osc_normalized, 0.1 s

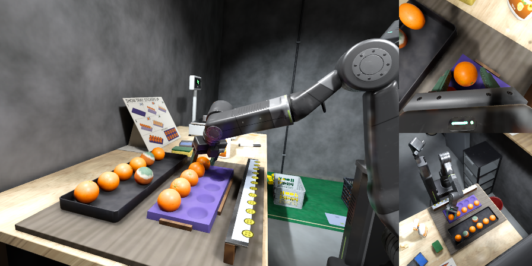R -97 -582 54, -36 -36 -86, -71 71 0, 70. Base. Camera 628 -317 319, -91 -36 -19, -37 93 5

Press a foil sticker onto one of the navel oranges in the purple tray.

[0.000, 0.000, 0.000, 0.000, 0.000, 0.000, -0.27, 0.000, 0.000, 0.000]
